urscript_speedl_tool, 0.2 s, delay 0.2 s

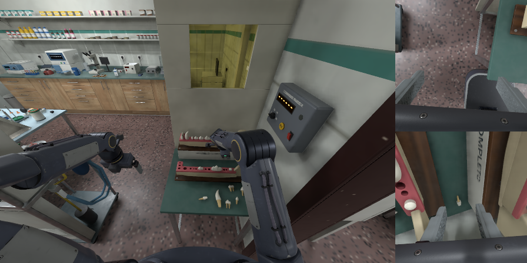R 195 629 570, 40 87 30, 2 -33 94, 43. L -326 526 368, 0 98 17, 100 0 -1, 110. Base. Camera 789, 0 62 78, 100 0 0

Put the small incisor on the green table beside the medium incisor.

speedl(in_tool([-0.029, 0.029, 0.025, 0.10, -0.37, -0.63]), a=5) # right
rq_move(155) # right
speedl(in_tool([0.000, 0.000, 0.000, 0.00, 0.00, 0.00]), a=5) # left
rq_move(0) # left
set_base([0.000, 0.000, 0.00])
